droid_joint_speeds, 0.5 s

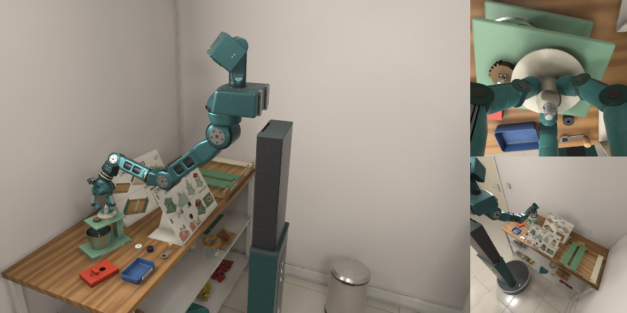R joints 5 41 63 31 -79 128, 641 7 1022, 1 0 -100, -68 -74 -1, 18, tips 0 -17 151, 15 9 152, -15 9 152. Torso joints 821. Base. Camera -343 1187 1861, 28 -89 -37, -95 -31 2

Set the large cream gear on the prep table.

[0.00, 0.06, 0.23, -0.02, -0.24, 0.15, 0.98, 0.000, 0.000, 0.000, 0.000, 0.000, 0.000, 0.000, 0.000, 0.000, 0.000, 0.000, 0.000, 0.000]
